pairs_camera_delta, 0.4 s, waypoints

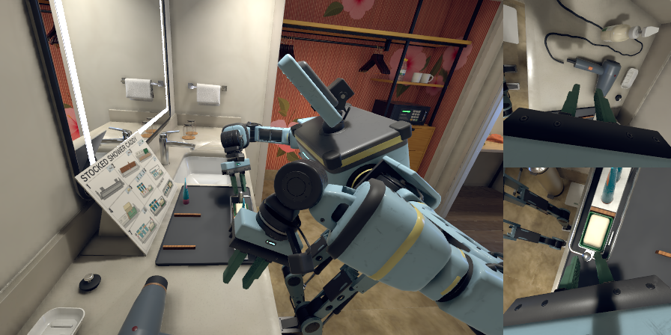R -47 91 944, 17 98 8, -81 18 -56, 28. L -24 194 410, -48 83 30, -87 -40 -28, 28. Base. Camera 567, 8 -91 -41

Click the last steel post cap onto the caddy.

R: position x=+1 y=-39 z=-1 rotation rx=+0.0 ry=-0.5 rz=-0.1 grip=+30 | L: position x=+0 y=+0 z=+0 | base forward=+0 left=+0 turn_left=+0.0
